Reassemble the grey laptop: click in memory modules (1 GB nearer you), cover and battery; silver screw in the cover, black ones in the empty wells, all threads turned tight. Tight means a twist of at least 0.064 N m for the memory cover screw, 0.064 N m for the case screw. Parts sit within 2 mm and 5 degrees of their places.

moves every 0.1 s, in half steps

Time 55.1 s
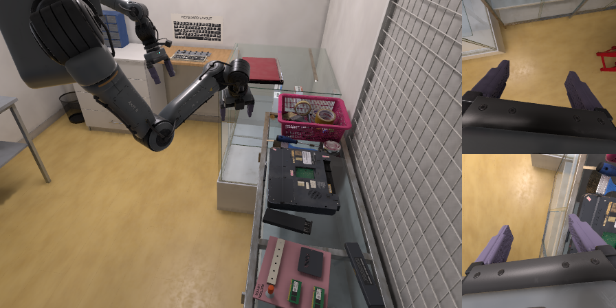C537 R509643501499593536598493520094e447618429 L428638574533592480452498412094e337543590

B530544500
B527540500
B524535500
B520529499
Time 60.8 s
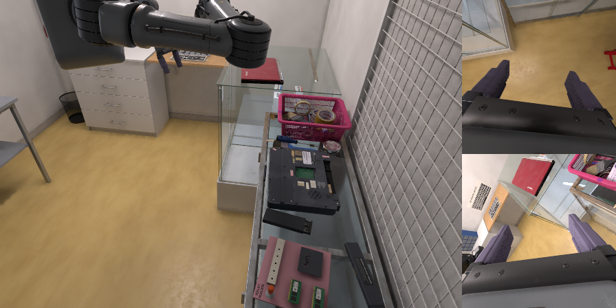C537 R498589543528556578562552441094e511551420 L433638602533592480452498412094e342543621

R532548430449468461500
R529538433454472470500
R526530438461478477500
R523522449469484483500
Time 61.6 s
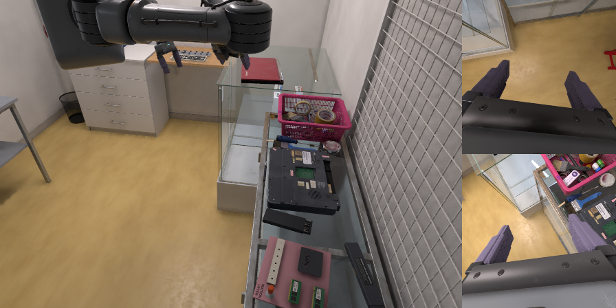C537 R507600522530579554587500451094e511541415 L433638602533592480452498412094e342543621

R500500500
hold
hold
R509508463500516500494 L536478481497498495500
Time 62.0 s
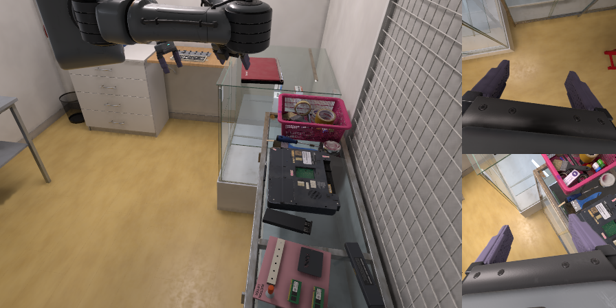C537 R508600521531579553586500450094e511541415 L434638602533592480453498412094e342543621

R520514423500532500487 L575454461495498489500
R525516407500538498500 L587448452495498487500
R521518410500538498481e484496452 L586448454495496487500
R521518410500536500500e484492452 L586446456495496487500e550538510
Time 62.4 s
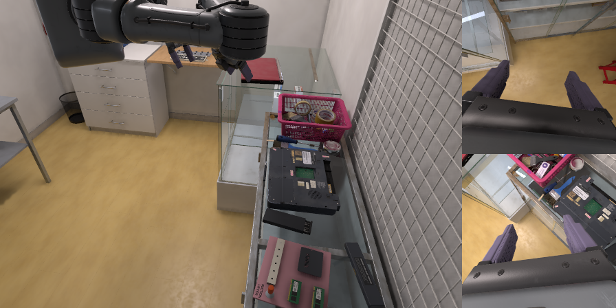C537 R513604501545578543569500428075e508541404 L453625592543587477455499411094e350550623

R523518408500536500490e483480457 L588446456494496485500e555546507
R520518406500538498500e483470465 L583450453493498487500
R523512410500538498494e485458471 L586444456495498487500
R521516410500536500500e483458471 L586448456495496487500
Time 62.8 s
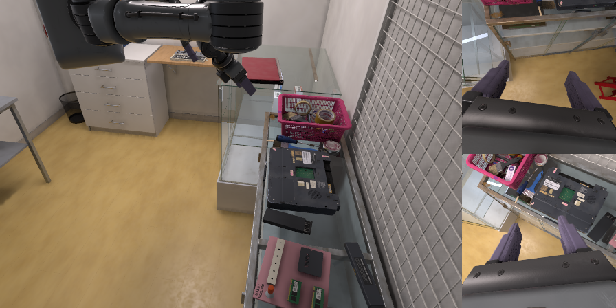C537 R518608481556578528545500411062e504535395 L472614582552581475457500410094e365560625

R521516408500536500494e481462472 L584448455494496485500
R520516406500538498500e480476470 L584446455494498485500
R519518409500538498494e484486475 L578450458495498487500
R517516409500538500500e484494475 L549470474496498493500
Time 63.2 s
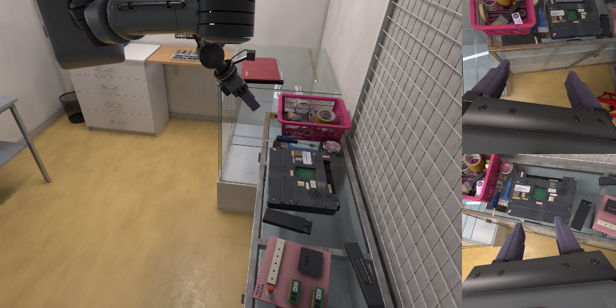C537 R522611462562577514522500402050e500530388 L488604573560575472458500409094e381565624

R517516411500536500493e483506473 L515492492
R514516414498536500500e483510473
R514516414500538500494e481508472
R512514415500538498500e485496479
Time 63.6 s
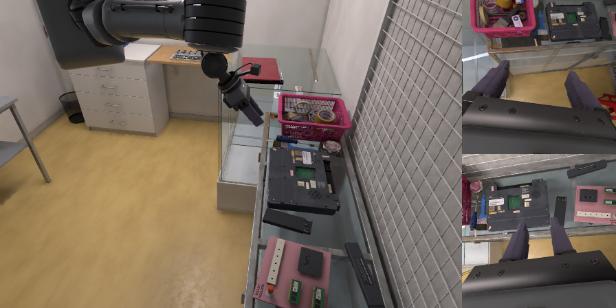C537 R526615440563577493489500401037e495531381 L490603573561574472459500409094e383566623

R510514415498536499494e489486490
R510512421500536498500e490478492
R507512420500536500497e484482485
R506514416500530500500e469506464
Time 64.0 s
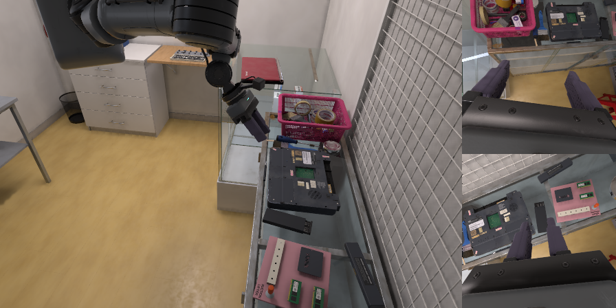C537 R528618425560577478466500406028e491528377 L490603573561574472459500409094e383566623

R506514414500522500500
R505514419500512500500
R504514425
R503514427
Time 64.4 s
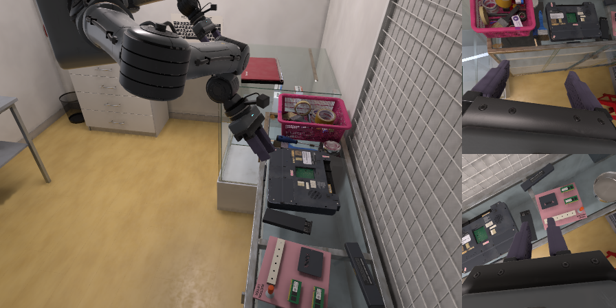C537 R529621405557577472456500410028e473542360 L490603573561574472459500409094e383566623

R501514419e356600441
R497514412e354570458
R494514401e357536471
R493514397
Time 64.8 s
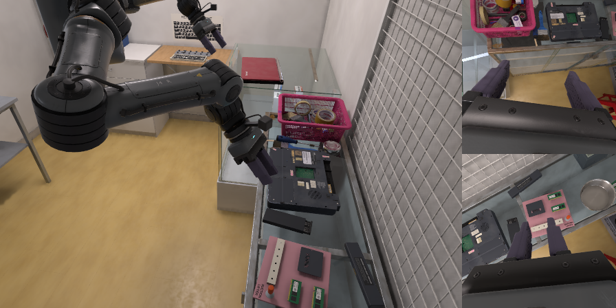C537 R529624387557577472455500410028e442558349 L490603573561574472459500409094e383566623

R491512395
R491512395e396518505
R491514395e418514510
R490514401e438506509
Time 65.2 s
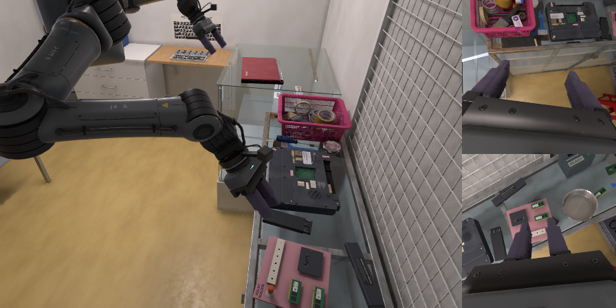C537 R527628360557577472456500410028e419562349 L490603573561574472459500409094e383566623

R493508438e464502505
hold
hold
hold
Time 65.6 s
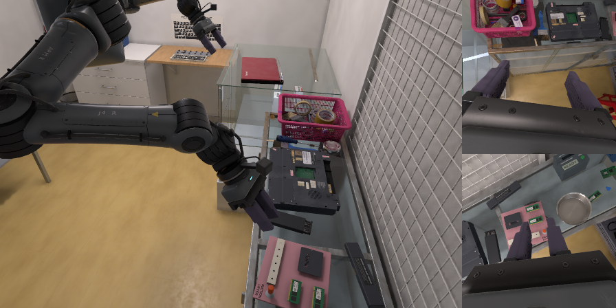C537 R526628355558577472456500410028e414562350 L490603573561574472459500409094e383566623

hold
hold
hold
R500500502
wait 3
R500502500 L500502500
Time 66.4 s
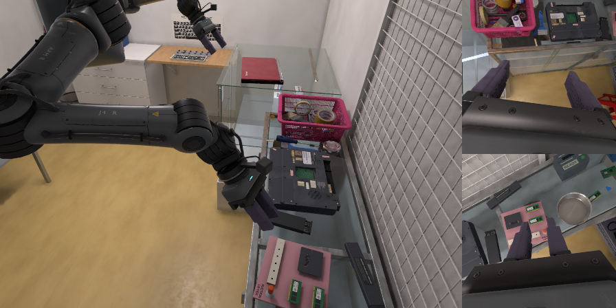C537 R526628356558577472456500410028e415562350 L490603573561574472459500409094e383566623

R500510500e502510500 L500508500e500508500
R500520500e502520500 L500518500e500518500
R500528500e500530500 L500528500e500530500
R500536500e500538500 L500538500e500538500
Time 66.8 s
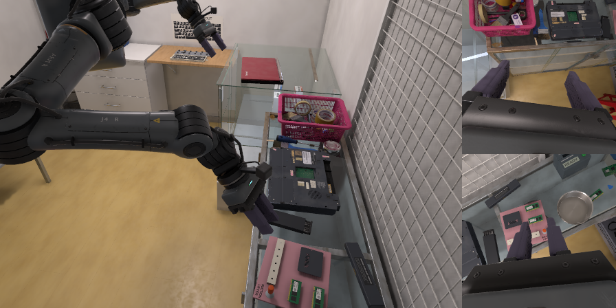C537 R526632356558577472456500410028e415566350 L490606573561574472459500409094e383570623

R500546500e500546500 L500548500e500546500
R500554500e502546500 L500552500e498548499
R500554500e502544500 L500552500e498548499
R500548500e500544500 L500546500e498546500
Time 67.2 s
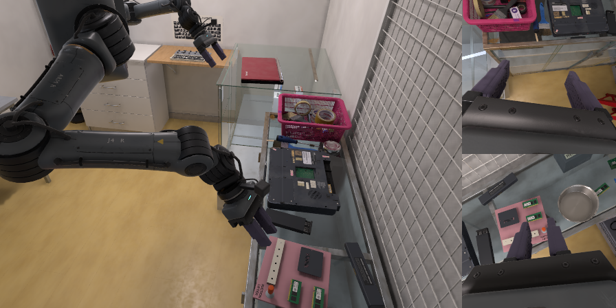C537 R526644356558577472456500410028e415576350 L490618572561574472459500409094e383581623

R500544500e500544500 L500544500e500544500
R500542500e500544500 L500544500e500544500
R500542500e500544500 L500544500e500544500
R500542500e500544500 L500542500e500542500
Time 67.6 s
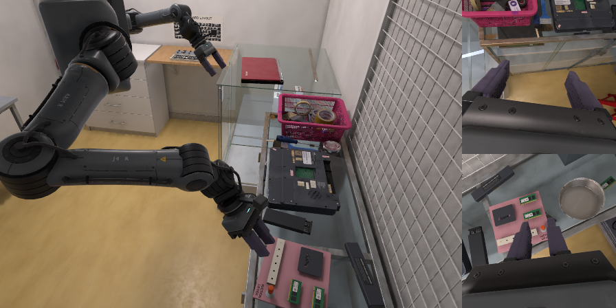C537 R526654356558577472456500410028e415586350 L490628572561574472459500409094e383590623

R500542500e500544500 L500542500e500542500
R500546500e500544500 L500544500e500544500
R500544500e500544500 L500544500e500544500
R500542500e500544500 L500544500e500544500
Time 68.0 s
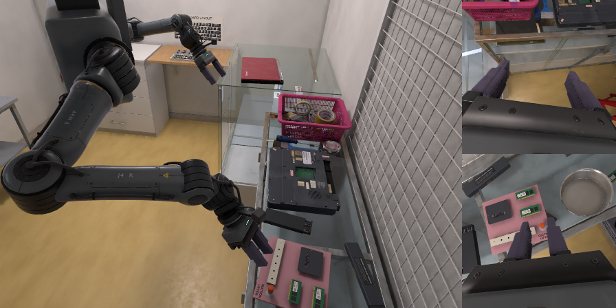C537 R526664356558577472456500410028e415596350 L490638572561574472459500409094e383600623

R500542500e500544500 L500542500e500544500
R500544500e500544500 L500544500e500544500
R500544500e500544500 L500544500e500544500
R500544500e500544500 L500544500e500544500
